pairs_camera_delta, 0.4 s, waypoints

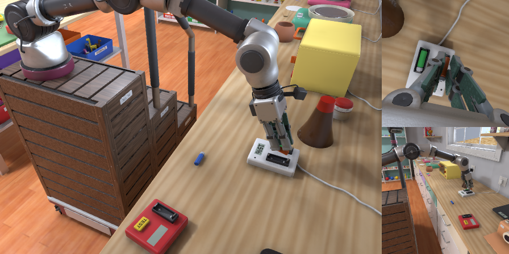R 236 38 786, 36 82 45, -42 57 -70, 12. Camera 1398, 0 -78 -63

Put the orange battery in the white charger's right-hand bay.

position x=+0 y=+9 z=+8 rotation rx=+0.0 ry=-0.2 rz=-0.2 grip=-12
